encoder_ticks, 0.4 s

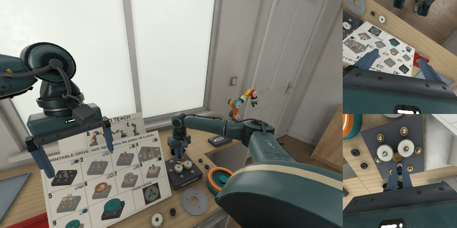R joints 65 69 -72 87 82 -85 33, 459 -446 98, 0 0 -100, 28 96 0, 13. L joints 111 2 -82 78 -71 102 -100, 412 -65 356, 0 0 -100, 0 100 0, 110. Torso joints 389. Base. Camera 98 -62 572, 68 -62 -40, -67 -74 0
2790,2838,1234,3040,2979,1083,2422,13,3306,2069,1111,2935,1237,3208,905,110,389,0,0,2048

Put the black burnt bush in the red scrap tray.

2832,2922,1281,3209,3025,990,2506,8,3306,2069,1112,2935,1237,3208,906,110,389,0,0,2048
